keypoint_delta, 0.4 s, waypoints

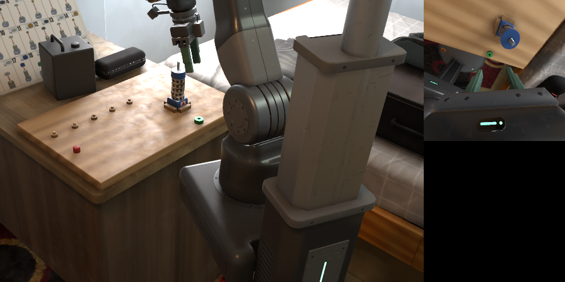R -14 605 1279, 22 97 -7, 28 0 96, 54. Base. Camera 797, 3 55 83, 100 -6 0

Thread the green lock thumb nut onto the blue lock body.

R524548474510506519446505523 B500500500
